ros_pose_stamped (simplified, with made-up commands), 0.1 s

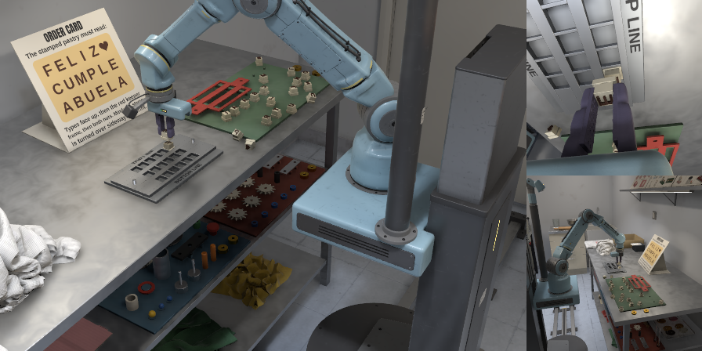R 552 209 922, 1 1 -100, 100 4 1, 17. Base. Camera -457 1304 1739, 46 -70 -55, -84 -54 -1
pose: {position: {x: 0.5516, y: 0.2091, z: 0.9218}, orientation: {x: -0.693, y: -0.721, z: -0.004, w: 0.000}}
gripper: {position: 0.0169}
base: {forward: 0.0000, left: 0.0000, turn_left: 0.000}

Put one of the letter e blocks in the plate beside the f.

pose: {position: {x: 0.5559, y: 0.2232, z: 0.9162}, orientation: {x: -0.701, y: -0.713, z: -0.007, w: -0.003}}
gripper: {position: 0.0100}
base: {forward: 0.0000, left: -0.0003, turn_left: 0.000}
